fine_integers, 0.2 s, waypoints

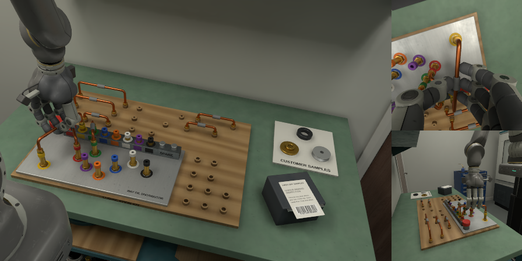R 501 166 125, 3 8 -100, 27 96 9, 8, tips 0 -17 175, 30 12 178, 0 15 178, -30 11 179. Base. Camera -120 -318 758, 75 13 -65, 26 -96 9
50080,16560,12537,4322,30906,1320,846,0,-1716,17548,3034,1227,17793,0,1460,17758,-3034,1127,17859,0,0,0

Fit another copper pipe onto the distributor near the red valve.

50092,16570,12271,4325,30905,1317,0,0,-804,17189,3034,815,17641,0,1077,17602,-3034,562,17642,-1,3,0
